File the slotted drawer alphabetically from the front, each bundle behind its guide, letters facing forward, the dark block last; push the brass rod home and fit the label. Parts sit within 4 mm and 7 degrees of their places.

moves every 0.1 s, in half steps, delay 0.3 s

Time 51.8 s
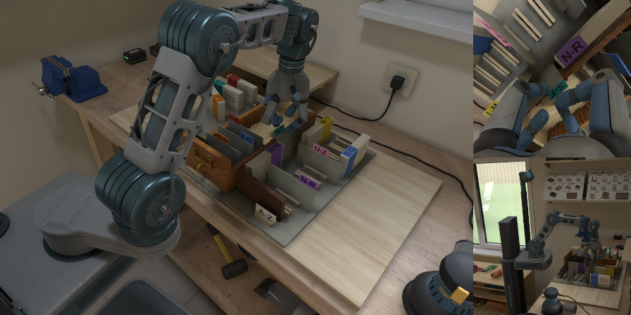C541 R532623424500600500427500569021t500480658i521500624m500520657r479500624e485546371

R524494477
R514496485
hold
hold
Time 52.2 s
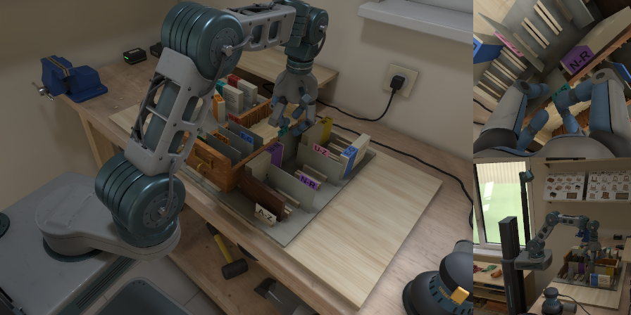C541 R537621420500600500427500569021t500480658i521500624m500520657r479500624e487546369

hold
Rt500512499m500494500
hold
Rm500494500
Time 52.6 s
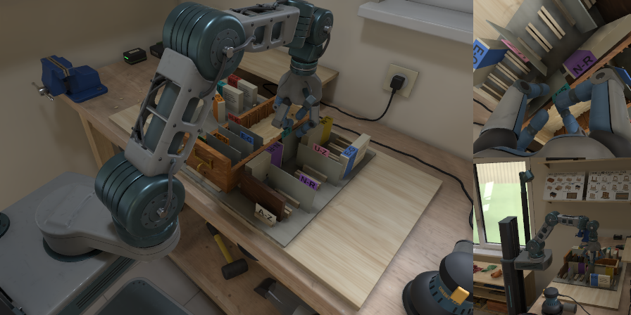C541 R537621419500600500427500569021t500480658i521500624m500520657r479500624e487546369

Rm500493499
Rm500493499
Rm500494499
Rm500494499
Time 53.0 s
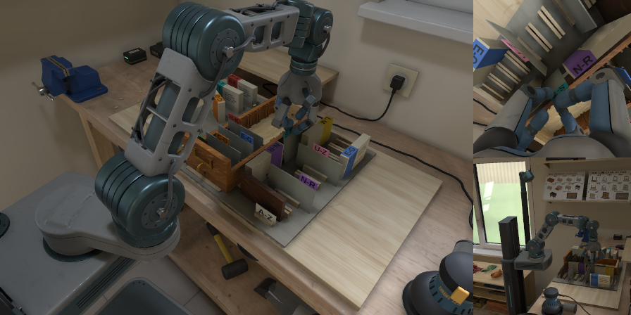C541 R537621419500600500427500569003t500492657i521500624m500513657r479500624e487546369

Rt500501499m500492497
Rt500502498m500490496
Rt500503498m500490495
Rt500505497m500490494
